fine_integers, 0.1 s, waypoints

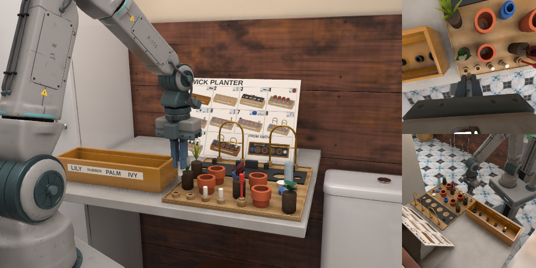R 472 34 101, 0 0 -100, 27 -96 1, 11. Camera -190 -641 427, 72 65 -25, 67 -75 -2
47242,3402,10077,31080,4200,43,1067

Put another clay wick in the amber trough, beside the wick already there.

45962,8876,12021,31146,4221,-62,0
